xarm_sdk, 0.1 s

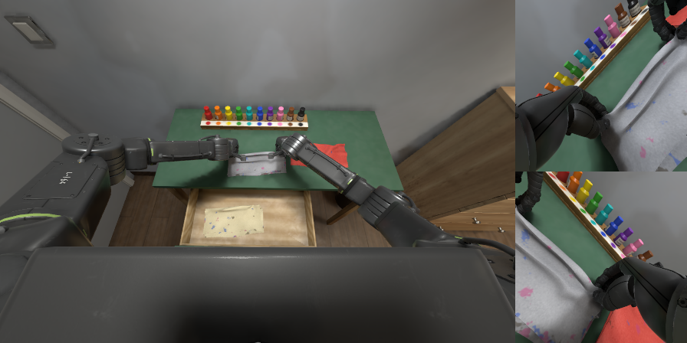R 559 -94 828, 0 0 -100, 99 15 0, 0, tips 14 36 102, 20 47 105, 4 46 105, -9 36 47, -18 35 43. L 550 99 829, 0 0 -100, -99 14 0, 0, tips 15 -36 102, 20 -49 105, 5 -48 104, -8 -36 47, -18 -35 43. Base. Head 0 62. Camera 119 0 1493, 47 0 -88, 0 -100 0
right.set_servo_cartesian([559.0, -93.6, 828.5, -179.9, -0.1, 98.7])
right.set_gripper_position(0)
right.move_thumb(13.7, 36.3, 102.1)
right.move_index(19.9, 47.4, 105.0)
right.move_middle(4.4, 46.0, 104.8)
right.move_ring(-8.9, 35.8, 46.9)
right.move_little(-18.3, 35.0, 42.5)
left.set_servo_cartesian([549.6, 98.9, 829.1, 179.9, -0.2, -98.1])
left.set_gripper_position(0)
left.move_thumb(14.8, -36.3, 102.3)
left.move_index(19.7, -48.6, 105.1)
left.move_middle(5.2, -47.8, 104.1)
left.move_ring(-8.1, -35.9, 47.1)
left.move_little(-18.4, -35.1, 42.8)
base.move(0.0, 0.0, 0.0)
head.move(0.1, 62.0)

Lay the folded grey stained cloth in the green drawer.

right.set_servo_cartesian([554.0, -93.5, 846.8, -179.8, -0.1, 98.8])
right.move_thumb(14.7, 47.4, 98.1)
right.move_index(18.5, 39.7, 102.1)
right.move_middle(4.3, 39.0, 101.5)
right.move_ring(-9.1, 36.0, 46.6)
right.move_little(-17.7, 34.2, 43.1)
left.set_servo_cartesian([544.5, 99.0, 847.4, 179.9, -0.3, -98.1])
left.move_thumb(14.7, -46.7, 98.0)
left.move_index(18.5, -41.3, 102.6)
left.move_middle(5.2, -40.8, 101.1)
left.move_ring(-8.2, -36.0, 47.0)
left.move_little(-18.1, -35.1, 42.7)
base.move(-0.1, 0.2, 0.0)
head.move(0.0, 62.0)
